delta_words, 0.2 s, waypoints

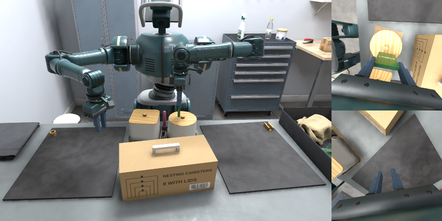R -260 522 785, -1 100 1, -47 0 -88, 25. L 64 471 934, 0 100 0, -7 0 -100, 61. Base. Camera 696, 0 49 87, 100 0 0

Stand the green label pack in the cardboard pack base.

R right 0 L left 51 down 2 near 10 cw 1 close 5 B500500500
